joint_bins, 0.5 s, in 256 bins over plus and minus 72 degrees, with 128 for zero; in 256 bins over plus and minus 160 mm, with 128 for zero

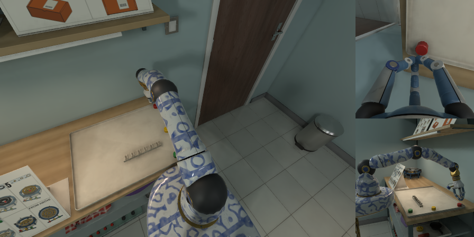R joints 5 69 6 50 -22 53 -58, 728 -81 867, 16 -22 -96, 39 91 -14, 0, tips 0 -6 147, 7 4 147, -7 4 147. Torso joints 583. Base. Camera 7 117 1601, 55 -28 -79, -46 -89 0

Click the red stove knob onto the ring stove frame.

128 130 128 127 128 127 128 0 128 127 128 128 128 128 127 128 128 128 128 128 128
